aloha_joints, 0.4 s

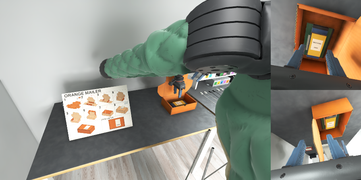R joints 63 27 -76 73 105 -74 -80, 856 -21 206, -27 56 -78, -90 -44 0, 50. L joints 57 45 -82 110 62 -76 1, 678 150 146, 5 -10 -99, 90 44 0, 50. Torso joints 865. Base. Camera -221 378 700, 85 11 -51, 13 -99 1
[0.996, 0.794, -1.434, 1.919, 1.086, -1.326, 0.015, 0.45, 1.107, 0.474, -1.320, 1.272, 1.830, -1.292, -1.388, 0.46, 0.865, 0.000, 0.000, 0.000]

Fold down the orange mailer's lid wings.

[0.955, 1.026, -1.355, 2.075, 1.161, -1.110, -0.078, 0.45, 1.107, 0.472, -1.320, 1.268, 1.831, -1.293, -1.391, 0.46, 0.865, 0.000, 0.000, -0.001]
